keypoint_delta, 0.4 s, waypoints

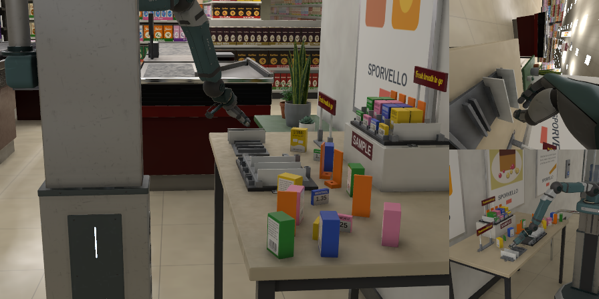R 84 419 2122, 70 71 11, -12 -3 99, 14, tips 15 32 125, 21 62 125, 4 61 125. Base. Camera 1348, 0 24 97, 100 -1 0

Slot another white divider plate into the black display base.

R502544501501498505502499496t500499500i500500500m500500500 B500500500
